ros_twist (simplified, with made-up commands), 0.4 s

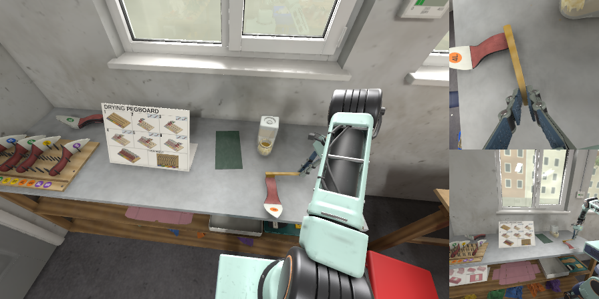R 521 -174 47, -21 38 -90, 98 4 -21, 13. Base. Head 6 49. Camera -1 143 763, 65 7 -75, 10 -99 0

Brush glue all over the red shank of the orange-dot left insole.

twist: {linear: {x: -0.099, y: 0.006, z: 0.014}, angular: {x: -0.02, y: -0.04, z: 0.01}}
gripper: {position: 0.009}
cmd_vel: {linear: {x: 0.000, y: 0.000}, angular: {z: 0.000}}
head: {pan: 0.00, tilt: 0.00}
